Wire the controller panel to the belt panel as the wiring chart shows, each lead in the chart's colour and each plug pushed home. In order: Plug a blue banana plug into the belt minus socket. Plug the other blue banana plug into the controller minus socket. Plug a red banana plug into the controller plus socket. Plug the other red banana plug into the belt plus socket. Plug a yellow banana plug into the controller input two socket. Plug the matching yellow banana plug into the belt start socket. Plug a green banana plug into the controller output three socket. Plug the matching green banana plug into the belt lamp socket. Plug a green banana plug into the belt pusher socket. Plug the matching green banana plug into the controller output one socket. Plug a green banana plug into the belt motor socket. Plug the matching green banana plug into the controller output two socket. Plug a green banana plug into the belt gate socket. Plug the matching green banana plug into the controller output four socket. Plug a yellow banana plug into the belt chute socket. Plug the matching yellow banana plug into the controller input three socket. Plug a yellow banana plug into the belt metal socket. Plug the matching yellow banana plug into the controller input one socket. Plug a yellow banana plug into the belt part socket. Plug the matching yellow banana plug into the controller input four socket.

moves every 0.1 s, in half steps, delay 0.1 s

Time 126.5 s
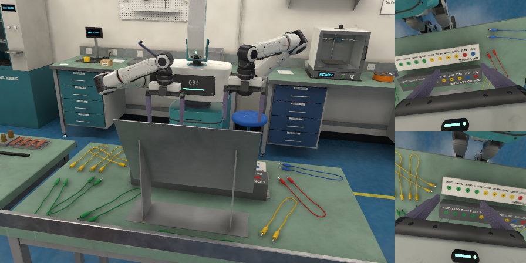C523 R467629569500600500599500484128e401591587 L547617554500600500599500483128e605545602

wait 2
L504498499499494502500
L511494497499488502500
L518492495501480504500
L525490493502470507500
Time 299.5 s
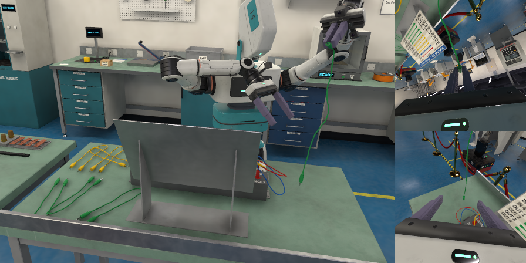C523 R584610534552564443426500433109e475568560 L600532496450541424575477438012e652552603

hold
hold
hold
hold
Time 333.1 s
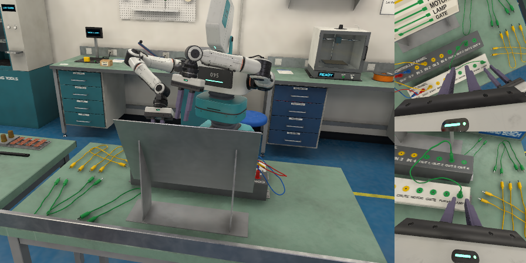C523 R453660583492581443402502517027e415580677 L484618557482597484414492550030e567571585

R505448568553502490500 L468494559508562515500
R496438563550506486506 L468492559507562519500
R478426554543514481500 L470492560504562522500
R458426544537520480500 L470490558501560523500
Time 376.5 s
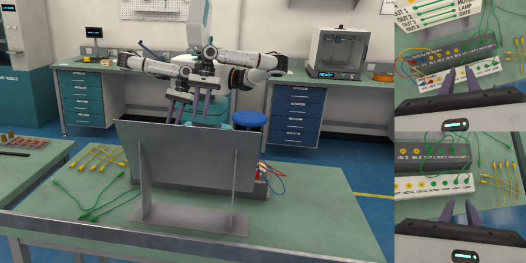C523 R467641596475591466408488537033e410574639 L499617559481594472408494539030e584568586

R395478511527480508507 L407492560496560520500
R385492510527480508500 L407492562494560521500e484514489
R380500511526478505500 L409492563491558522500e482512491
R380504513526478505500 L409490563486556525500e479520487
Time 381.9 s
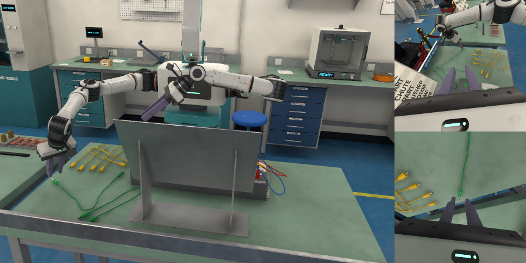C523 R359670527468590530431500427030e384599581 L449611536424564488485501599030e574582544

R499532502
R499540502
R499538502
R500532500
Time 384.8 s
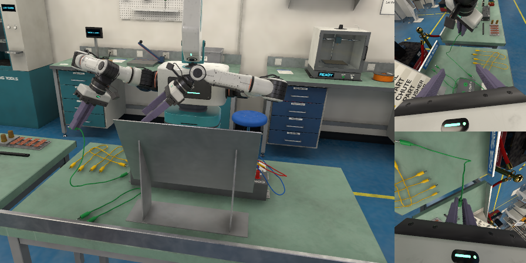C523 R384620533446582482453453426013e374569605 L450610536424564489486501599108e575582544

R552394513478490512500e532428534
R543394510481492509500e532434532
R529396507488494507500e528450525
R516400503494496505500e525464516
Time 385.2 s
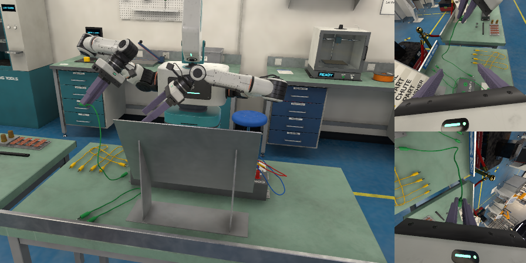C523 R396594537441572463465436432013e382551614 L450610536424564489486501599108e575582544

R504404501e524470509
R500414500e523474507
R500428500e522478504
R500448500
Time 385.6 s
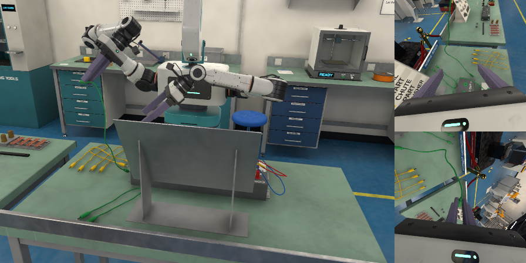C523 R397576537441571461466435433013e386546615 L450610536424564489485501599108e575582544

R501462498
R498470499
R500472500
R500472500
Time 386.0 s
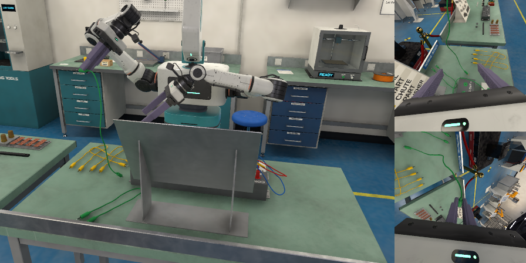C523 R397566537441571461466434433013e389544615 L450610536424564488485501599108e575582544

R500470500
R500464500498500501500
R500456500
R500444500
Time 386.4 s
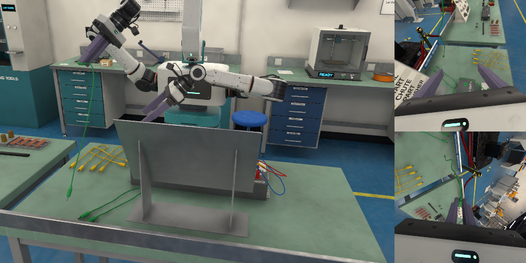C523 R397560537440570461466434433013e391542615 L450610536424564488485501599108e575582544

R500434500
R500430500
R500434500
R500450500
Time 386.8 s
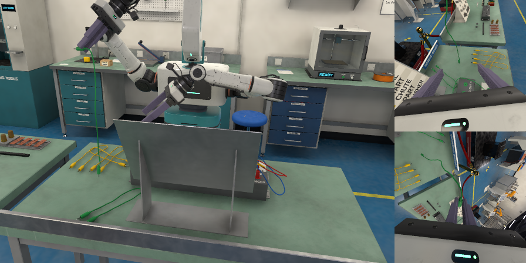C523 R397546537441570461466434433013e398538614 L450610536424564488485501599108e575582544

R500468500
R498484499
R498494499
hold
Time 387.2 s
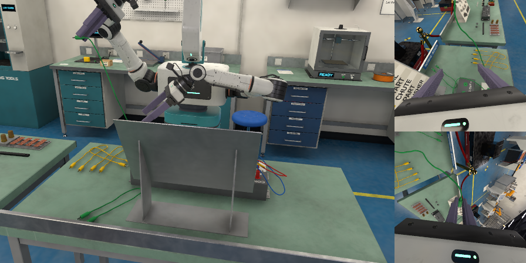C523 R397538537440570461466434433013e402535613 L450610536424564488485501599108e575582544

hold
hold
hold
hold
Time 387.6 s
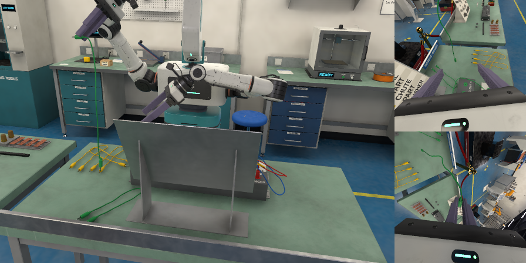C523 R397538537440570461466433433013e402535613 L450610536424564489485501599108e575582544

hold
hold
hold
hold
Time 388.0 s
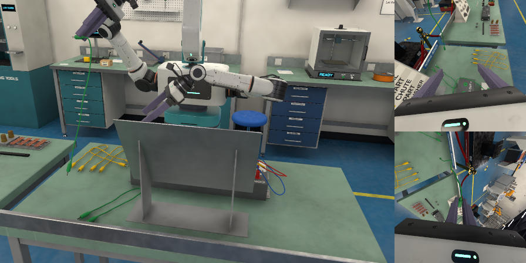C523 R397538537440570461466433433013e402535613 L450610536424564489485501599108e575582544

hold
hold
hold
hold
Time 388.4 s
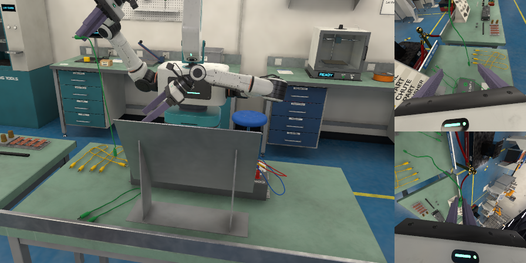C523 R397538537440570461466433433013e402535613 L450610536424564489485501599108e575582544

hold
hold
hold
hold
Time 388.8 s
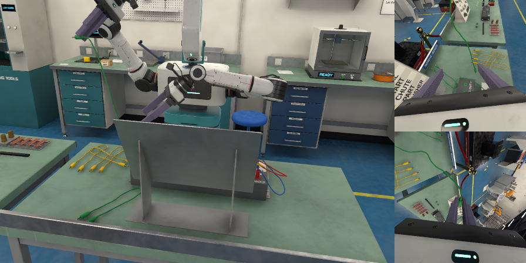C523 R397538537440570461466433433013e402535613 L450610536424564489485501599108e575582544

hold
hold
hold
hold
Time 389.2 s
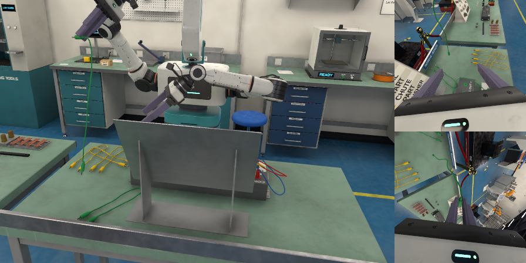C523 R397538537440570461466433433013e402535613 L450610536424564489485501599108e575582544

hold
hold
hold
hold
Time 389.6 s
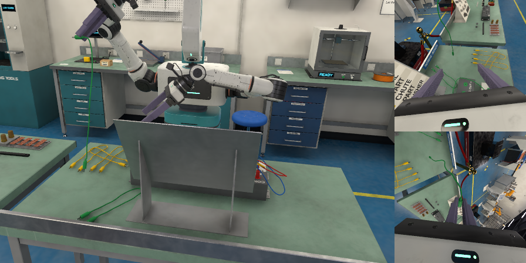C523 R397538537440570461466433433013e402535613 L450610536424564489485501599108e575582544

hold
hold
hold
hold
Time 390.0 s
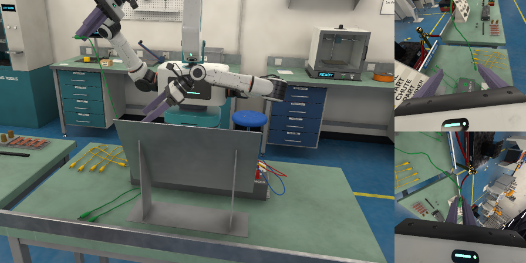C523 R397538537440570461466433433013e402535613 L450610536424564489485501599108e575582544

hold
hold
hold
hold
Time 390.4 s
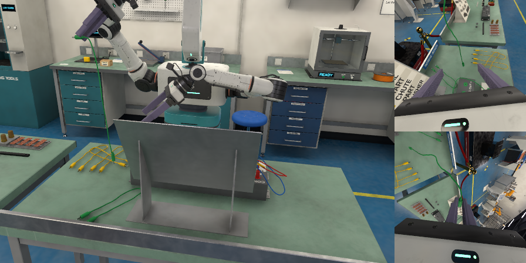C523 R397538537440570461466433433013e402535613 L450610536424564489485501599108e575582544

hold
hold
hold
hold
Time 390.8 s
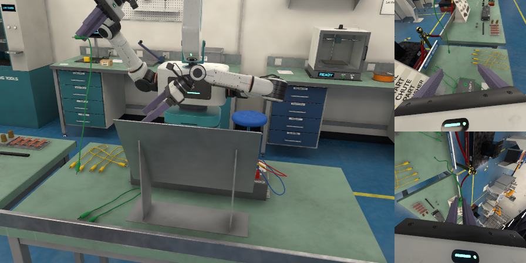C523 R397538537440570461466433433013e402535613 L450610536424564489485501599108e575582544

hold
hold
hold
hold
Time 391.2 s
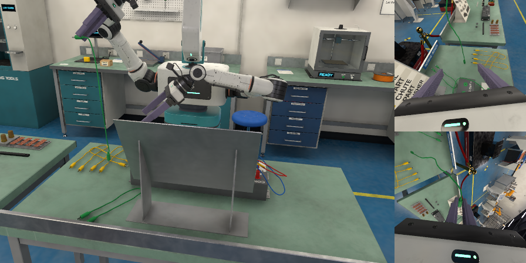C523 R397538537440570461466433433013e402535613 L450610536424564489485501599108e575582544

hold
hold
hold
hold
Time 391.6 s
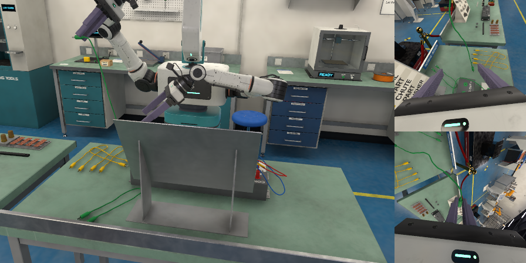C523 R397538537440570461466433433013e402535613 L450610536424564489485501599108e575582544

hold
hold
hold
hold
